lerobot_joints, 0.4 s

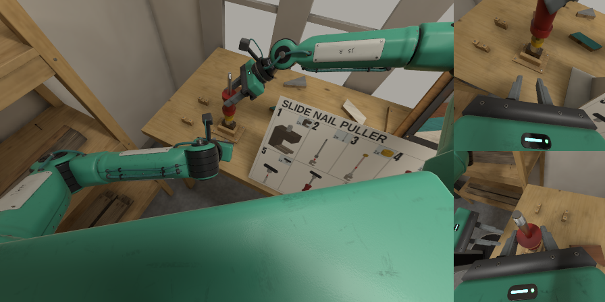R joints 96 49 -110 109 -63 34 -40, 572 -94 187, 10 71 -70, 99 -15 0, 48. L joints 52 21 -87 126 10 -90 -105, 460 -46 95, 66 -27 -71, -37 -93 1, 30. Torso joints 677. Base. Camera 122 -13 631, 49 -8 -87, -17 -99 0
{"right_j1.pos": 95.5, "right_j2.pos": 48.5, "right_j3.pos": -109.9, "right_j4.pos": 108.6, "right_j5.pos": -62.6, "right_j6.pos": 33.6, "right_j7.pos": -40.4, "right_grip.pos": 43, "left_j1.pos": 52.3, "left_j2.pos": 20.8, "left_j3.pos": -87.5, "left_j4.pos": 125.9, "left_j5.pos": 10.3, "left_j6.pos": -89.8, "left_j7.pos": -105.0, "left_grip.pos": 28, "t1.pos": 677.5, "forward.pos": 0.0, "left.pos": 0.0, "turn_left.pos": 0.0}

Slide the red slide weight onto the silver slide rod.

{"right_j1.pos": 92.7, "right_j2.pos": 48.2, "right_j3.pos": -110.2, "right_j4.pos": 107.8, "right_j5.pos": -63.6, "right_j6.pos": 31.9, "right_j7.pos": -41.8, "right_grip.pos": 34, "left_j1.pos": 52.3, "left_j2.pos": 20.7, "left_j3.pos": -87.5, "left_j4.pos": 125.9, "left_j5.pos": 10.2, "left_j6.pos": -89.7, "left_j7.pos": -105.0, "left_grip.pos": 28, "t1.pos": 678.1, "forward.pos": 0.0, "left.pos": 0.0, "turn_left.pos": 0.0}
